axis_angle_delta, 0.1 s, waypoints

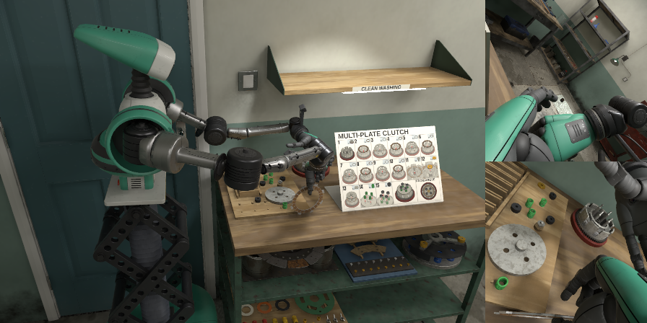R 580 -82 106, -1 -4 -100, 24 97 -5, 11, tips 15 28 124, 15 65 125, 6 44 74, -10 40 66, -21 39 59. L 584 -38 229, -54 -84 -8, -84 52 14, 96, tips 15 34 109, 21 -127 110, 4 -127 111, -12 -128 107, -29 -121 88. Base. Camera 143 -1204 801, 15 88 -44, 99 -17 0

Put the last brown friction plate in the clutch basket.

right position: -0.2 -0.1 0.8; rotation: 0.62 0.61 -0.49 0.1; gripper: 1.2; thumb: 0.0 -0.1 0.0; index: 0.0 0.0 0.0; middle: -0.1 0.0 0.0; ring: 0.0 0.0 -0.1; little: 0.0 0.0 0.0
left position: 0.0 0.0 0.0; rotation: -0.75 0.32 0.59 0.7; thumb: 0.0 -0.1 0.1; index: 0.0 -0.1 0.0; middle: 0.0 0.0 0.0; ring: 0.0 0.0 0.0; little: 0.0 -0.2 -0.1
base: 0.0 0.0 0.0
